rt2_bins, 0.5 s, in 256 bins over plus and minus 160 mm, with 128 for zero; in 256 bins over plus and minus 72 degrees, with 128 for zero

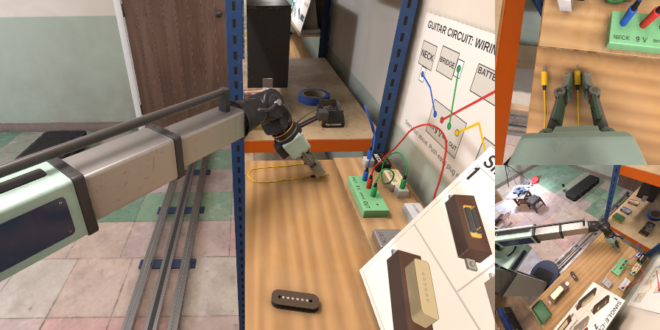R 381 -805 32, -13 -60 -79, -98 21 0, 18. Base. Camera -258 -369 510, 79 -30 -53, -36 -93 -1

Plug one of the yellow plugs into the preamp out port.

0 128 128 121 128 128 128 208 128 128 128
